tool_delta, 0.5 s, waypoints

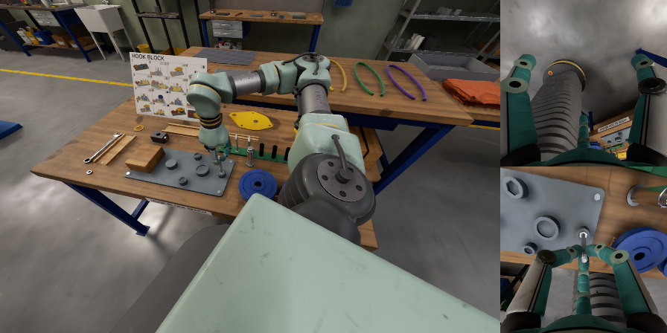R -109 436 401, 0 100 -1, 83 -1 -55, 5, tips 0 -10 146, 10 6 146, -9 5 146. L -548 308 -219, 0 100 0, -93 0 37, 142, tips 0 82 147, 71 -41 147, -71 -41 147. Base. Head -58 50. Camera 1362, 0 77 64, 100 0 0

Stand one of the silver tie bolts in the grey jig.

R500500500500500500520t500489500i508505500m492505500 B500500500 E501500
